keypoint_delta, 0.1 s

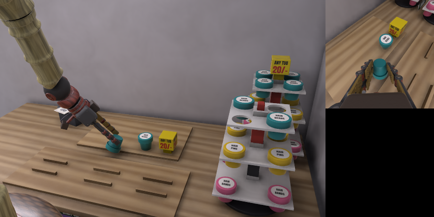R -208 542 899, 52 82 23, 40 1 -92, 43. Base. Camera 618, -2 43 90, 100 4 0

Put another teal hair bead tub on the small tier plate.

R516492514480515484467519491 B500500500
